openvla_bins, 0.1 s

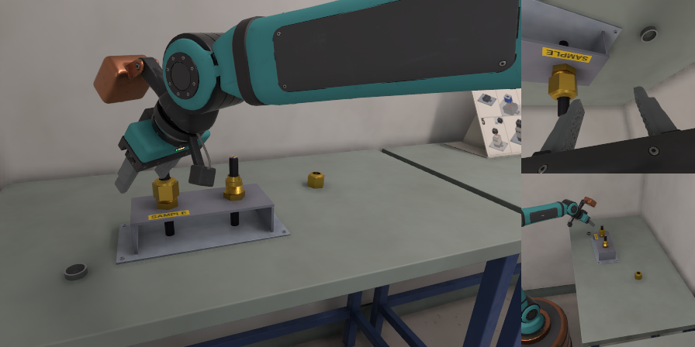R -182 5 532, -56 54 63, -58 29 -76, 62. Camera 350, 1 -94 -35

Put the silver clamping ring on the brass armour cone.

116 143 124 128 120 126 144
